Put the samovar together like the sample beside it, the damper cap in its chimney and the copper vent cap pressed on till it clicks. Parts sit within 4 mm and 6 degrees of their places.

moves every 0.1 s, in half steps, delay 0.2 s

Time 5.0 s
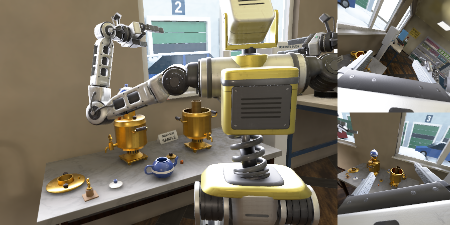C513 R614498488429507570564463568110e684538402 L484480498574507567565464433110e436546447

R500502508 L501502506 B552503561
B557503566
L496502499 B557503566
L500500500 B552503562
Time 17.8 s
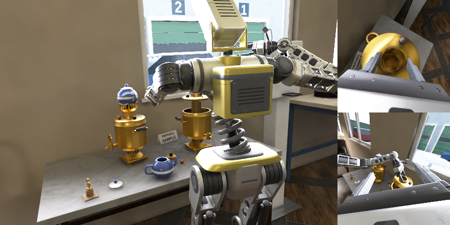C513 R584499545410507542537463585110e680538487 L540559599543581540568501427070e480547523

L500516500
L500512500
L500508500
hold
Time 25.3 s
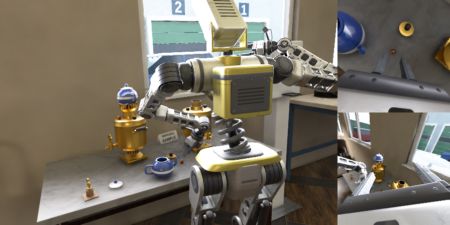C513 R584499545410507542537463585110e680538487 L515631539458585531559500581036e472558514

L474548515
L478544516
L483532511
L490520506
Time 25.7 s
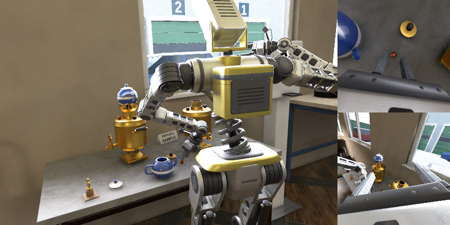C513 R584499545410507542537463585110e680538487 L511639542457585531559500581036e471561512

L495510503
hold
hold
L502500500498498500464
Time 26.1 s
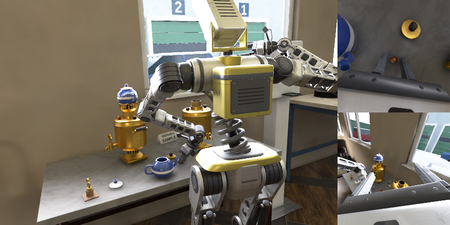C513 R584499545410507542537463585110e680538487 L509642543457585531559500581036e471561511

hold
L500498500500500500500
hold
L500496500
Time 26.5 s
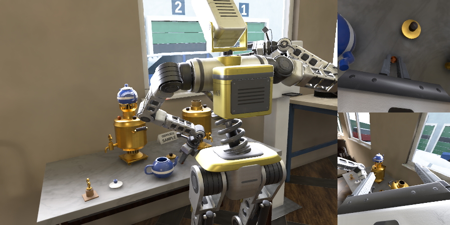C513 R584499545410507542537463585110e680538487 L509642543457585530558500581017e471561511

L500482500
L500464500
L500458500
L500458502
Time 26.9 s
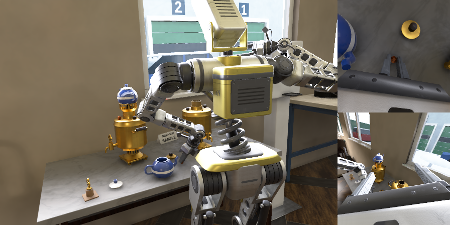C513 R584499545410507542537463585110e680538487 L509640543457585531559500581017e469560512

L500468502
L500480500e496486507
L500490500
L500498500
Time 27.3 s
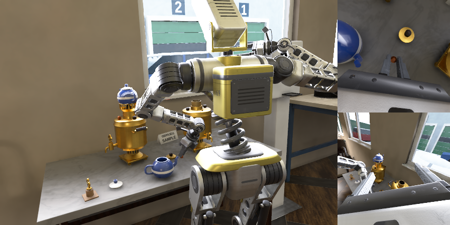C513 R584499545410507542537463585110e680538487 L509632543457585531559500581017e468557513

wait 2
L500500500
hold
L505488505500506500500
L517464514500514500500
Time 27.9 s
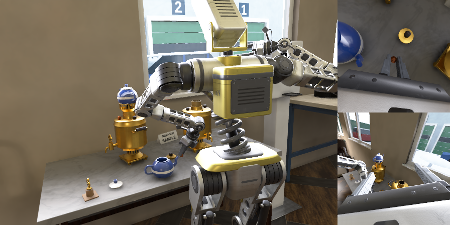C513 R584499545410507542537463585110e680538487 L509631543457585531559500581016e468556513

L528440521500522500500
L539422527502530500500
L543410530502534500500
L545406530502536502500
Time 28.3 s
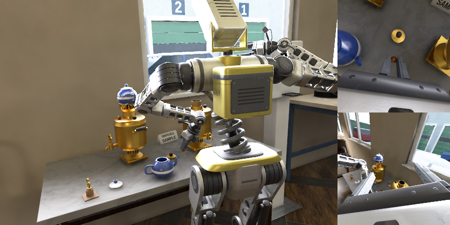C513 R584499545410507542537463585110e680538487 L515619548463585537571500571016e467550517

L545406528500536502500e507440526
L545406528500534500500e507436524
L546408531502534500500e506440520
L546410535502536500500e509442516
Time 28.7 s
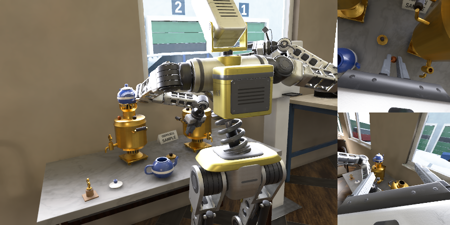C513 R584499545410507542537463585110e680538487 L524599554473584546587500550016e469537522

L547414539502536500500
L549418546502536500500
L552428554502536500500
L551440565502536498500
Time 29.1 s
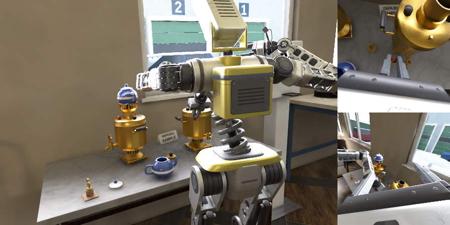C513 R584499545410507542537463585110e680538487 L535580563486584553597500524016e471525525

L545458565502530498500
L535478557504522499500
L522494540502514500500
L511498525502508500500
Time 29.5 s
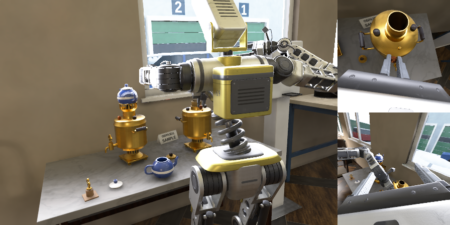C513 R584499545410507542537463585110e680538487 L544571576499583556600500503016e475520527

L505500513
L503500507500502500500
L502502502500502500500
hold
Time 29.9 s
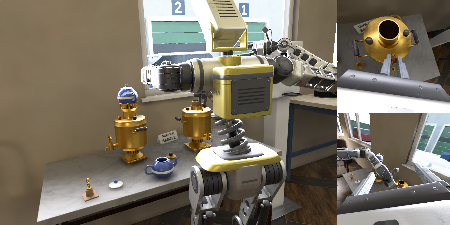C513 R584499545410507542537463585110e680538487 L546570580501583556600500499016e476521528

hold
hold
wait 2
L499508514496500499500
L500516529492500500500
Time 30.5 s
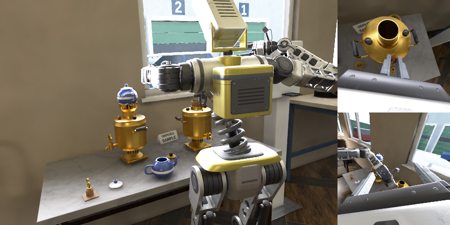C513 R584499545410507542537463585110e680538487 L546571580501582557600500498016e476521528

L501520525492500500500
L502518511
L500516502
L500514500
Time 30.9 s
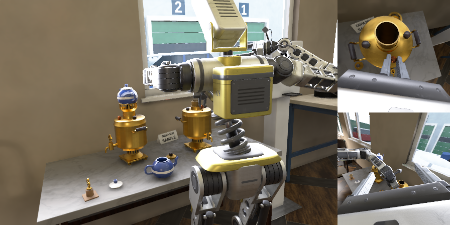C513 R584499545410507542537463585110e680538487 L546574584501585552600500498016e478523528

hold
hold
L500500500
hold
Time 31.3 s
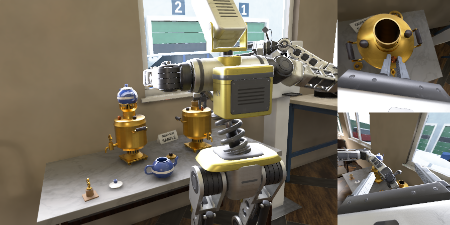C513 R584499545410507542537463585110e680538487 L546576584501585553600500498016e478524528

hold
L500506500
L500512500
L500516500
L500520500
L500528500
L500534500
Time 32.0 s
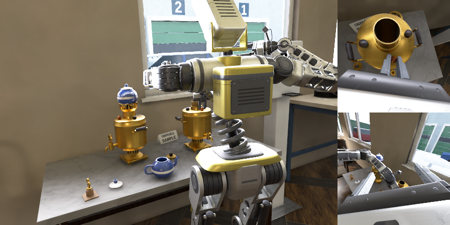C513 R584499545410507542537463585110e680538487 L546577584501584554600500498016e478524528

L500536498
L500536498
hold
L500530498494500501500
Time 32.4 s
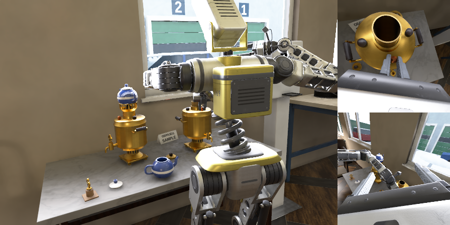C513 R584499545410507542537463585110e680538487 L546579584501584554600500498017e479526528

hold
hold
L500518498
L500508500
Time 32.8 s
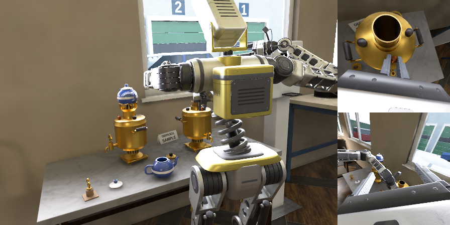C513 R584499545410507542537463585110e680538487 L546579584501584555600500498017e479526528

L500500500e500492500
L500492500e500490500
L500488500e498490500
L500492500e498496500
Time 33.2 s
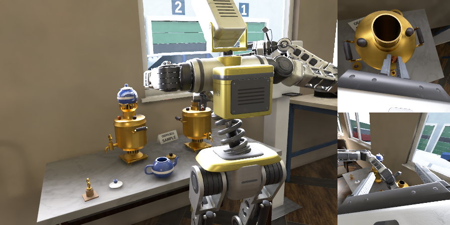C513 R584499545410507542537463585110e679538486 L546579584501585553600500498017e479524528

Le498496500
hold
hold
hold
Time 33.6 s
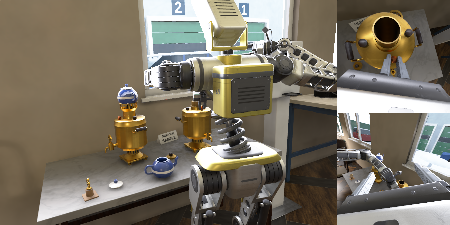C513 R584499545410507542537463585110e679538486 L546577584501585552600500498017e479524528

L500492500
L500488500
L500500500
L500514500
L500520500
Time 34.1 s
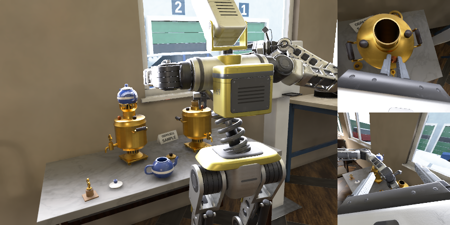C513 R584499545410507542537463585110e679538486 L546576584501585552600500498017e479523528

L500516500500500500514
L500510500
hold
hold
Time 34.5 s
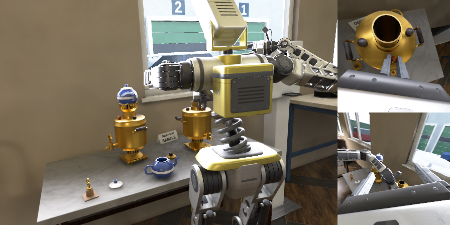C513 R584499545410507542537463585110e679538486 L546579584501585552600500498031e479525528

L500500498
L501482494
L500464490498500500500
L499466496487500501500
L500480502475500501500
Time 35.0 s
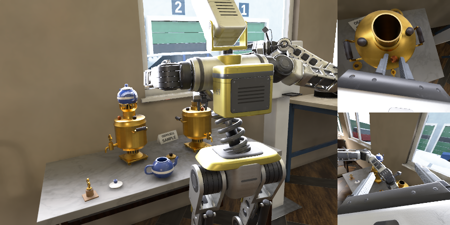C513 R584499545410507542537463585110e679538486 L546577583501585552600500498031e478523528

L500492508467500501500
L500496508467500501500
L500498508473500500500
L499500504482500500500
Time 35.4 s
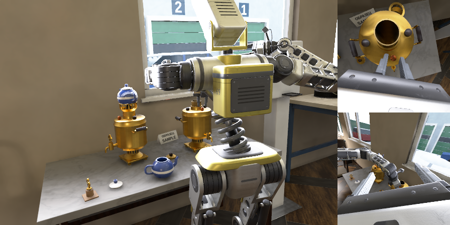C513 R584499545410507542537463585110e679538486 L546573584501594535600500498031e483521530

L500500502490500500500
hold
hold
L500500500502500500470
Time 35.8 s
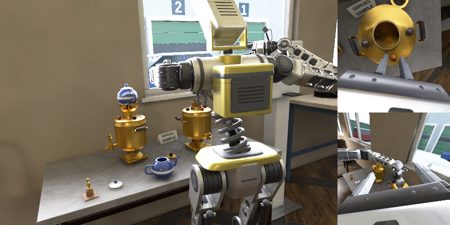C513 R584499545410507542537463585110e679538486 L546573585501597523600499498031e486521530

hold
hold
hold
hold
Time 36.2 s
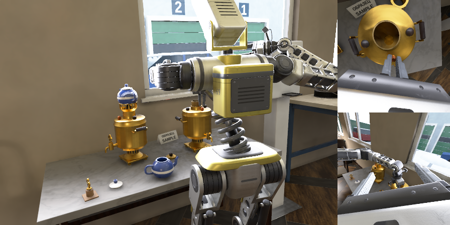C513 R584499545410507542537463585110e679538486 L546573585501597524600500498000e486520530

hold
L502510500
L502518500
L502520500
L500520500
L500528500
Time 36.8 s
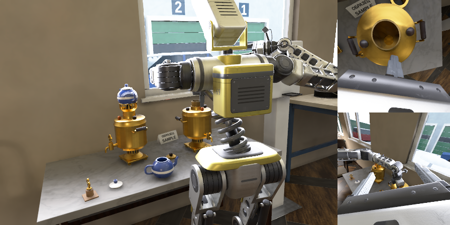C513 R584499545410507542537463585110e679538486 L546574585501597524600500498000e486521530

L500536500498500502500
L500542500
L500550500
L500556500
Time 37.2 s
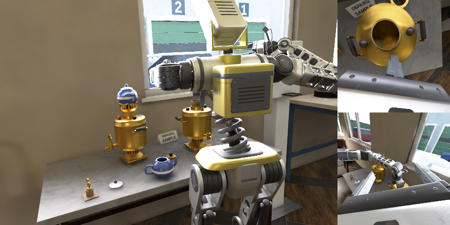C513 R584498544410507542537463585110e679538486 L546575585501597525600500499000e487522530

L500562500
L500564500
hold
R501502513 L500506508498500500510
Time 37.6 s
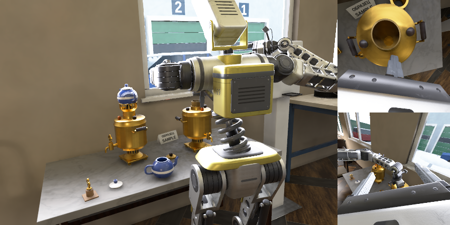C513 R584498544410507542537463585110e679538486 L546575585501596527600500499000e486522530

L500506508498500500505
hold
hold
hold
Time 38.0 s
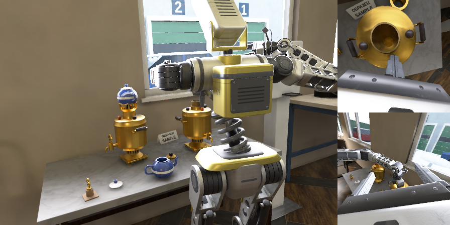C513 R584499545410507542537463585110e679538486 L546575586501597526600500499000e487522530

L499500494
L500494490496500501500
R500502500 L500490492
L501490496498500500532
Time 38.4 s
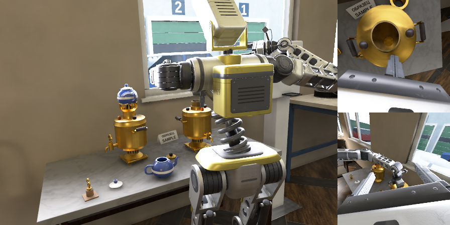C513 R584499545410507542537463585110e679537486 L546574585500597525600500499000e486521530

L500496498500500500500
hold
hold
L500500500
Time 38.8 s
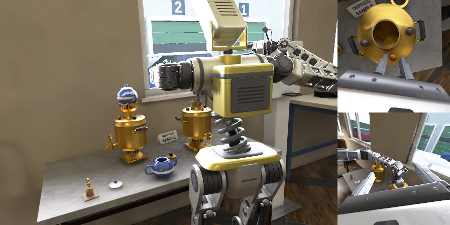C513 R584499545410507542537463585110e679538486 L546573584500597524600500498032e486521530

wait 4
L498502502
hold
hold
hold
L500516498
L501528496
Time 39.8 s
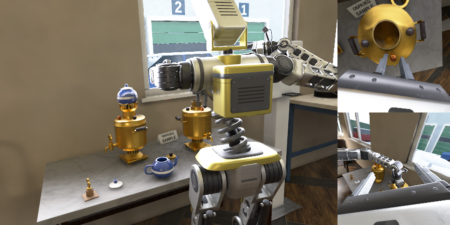C513 R584499545410507542537463585110e679538486 L546573585500597524600500499032e486521530

L499528496
L498518498
hold
L500502500
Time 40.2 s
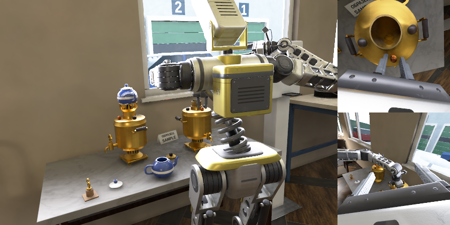C513 R584499545410507542537463585110e679538486 L545578584500597524600500499032e486523530

L500500500500500500468
hold
hold
hold
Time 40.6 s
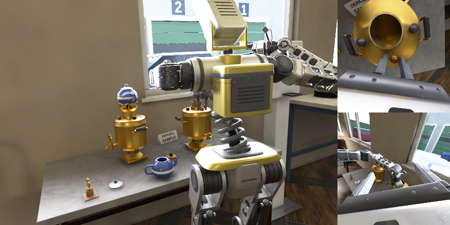C513 R584499545410507542537463585110e679538486 L546579584500597524600500499017e486523530

hold
L500496500
L500494500
L500492500
L500492500500500500500
hold
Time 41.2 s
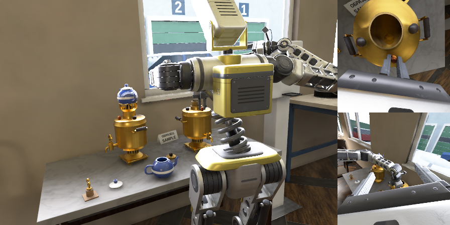C513 R584499545410507542537463585110e679538486 L545578584500597524600500499016e486523530

hold
hold
L500504500
L500510500500500500520
hold
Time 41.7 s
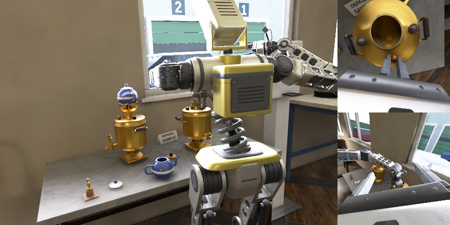C513 R584499545410507542537463585110e679538486 L545578584500597524600500498016e486523530

L498504500
hold
L500498498
L501480496
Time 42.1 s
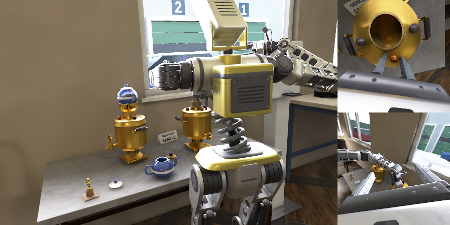C513 R584499545410507542537463585110e679538486 L545579584500597524600500498036e486524530

L500458492
L498440489
L499434487
L500442490
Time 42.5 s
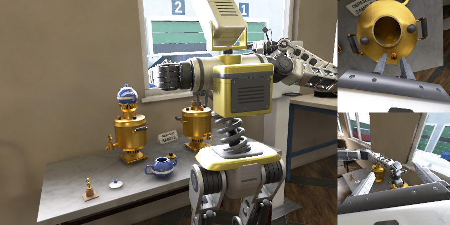C513 R584499545410507542537463585110e679538486 L545571582501597524600500498036e485520530

L500456492
L499472494
L499482496
L500490498
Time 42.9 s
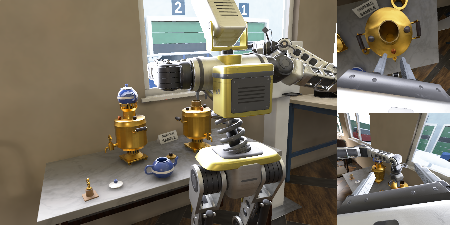C513 R584499545410507542537463585110e679538486 L545561580500597524600500498036e484514530

hold
hold
L500500500
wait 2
L479502493506498499500
L454506488514496501500
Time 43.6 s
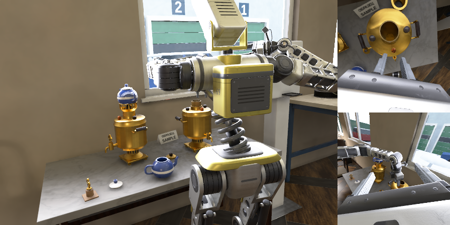C513 R584499545410507542537463585110e679538486 L545559580500597524600500498036e484514530

L429512480518494500500
L415516475523492499500
L412520472527490500500
L412524472526490502500
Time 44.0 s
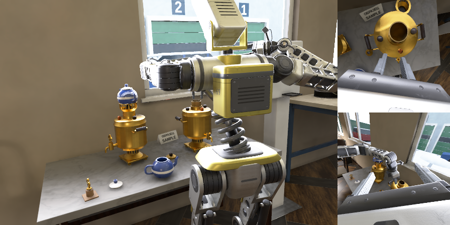C513 R584499545410507542537463585110e679538486 L534561577499594534600500502036e467515524

L419526476526490502500
L429526478524492503500
L449520483518494502500
L468512489512496501500
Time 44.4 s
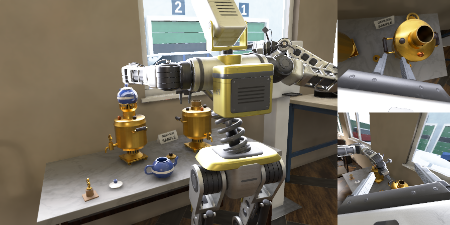C513 R584499545410507542537463585110e679538486 L516566571495585553600500509036e450519513

L485508495
hold
hold
hold
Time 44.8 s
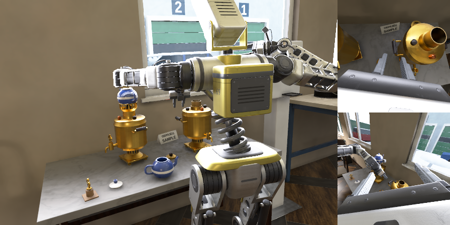C513 R584499545410507542537463585110e679538486 L510569569493581559599500512036e446521510

B500500503
B500500513
B500500526
L498500500 B500500540
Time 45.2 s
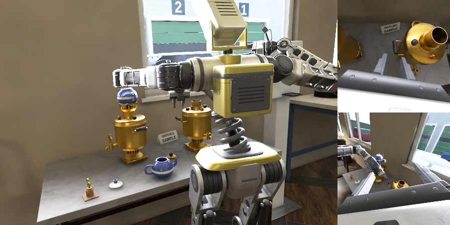C513 R583499546409507541536463586110e679538488 L508569568492581558599500513036e446521508

R498500500 L496500499 B500500552
B500500562
R498500500 B500500568
B500500573
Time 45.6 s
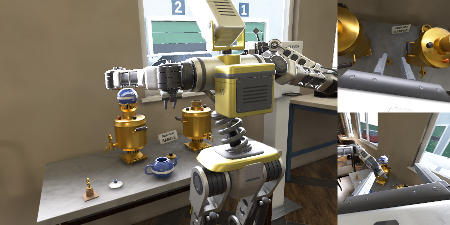C513 R569499549404507527523463590110e673538506 L492569560484581557596500528036e439521491

B500500575
B500500573
L500500498 B500500569
B500500563
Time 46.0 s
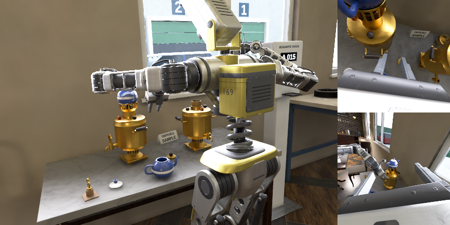C513 R548499549400507505502463593110e659537531 L470569543472581552588500548036e434521464

L500500500 B500500554
B500500542
B500500529
L502500502 B500500516
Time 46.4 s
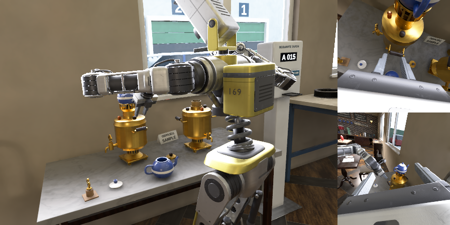C513 R532499547401507488487463592110e645537547 L457569527464581546578500562036e434521444

R504500501
L502500502 B500500501
B500500502
B500500504
